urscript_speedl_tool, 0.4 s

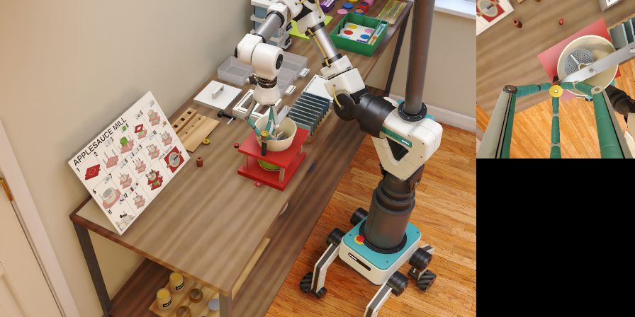R 93 1116 1301, 0 100 0, 100 0 7, 22, tips 0 -17 199, 15 9 199, -16 9 199. Base. Camera 2119, 0 69 73, 100 0 0

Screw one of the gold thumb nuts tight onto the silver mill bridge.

speedl(in_tool([-0.002, -0.001, -0.001, 0.00, 0.00, 2.15]), a=5)
rq_move(244)
set_thumb([0.000, 0.000, 0.000])
set_index([0.000, 0.000, 0.000])
set_middle([0.000, 0.000, 0.000])
set_base([0.000, 0.000, 0.000])
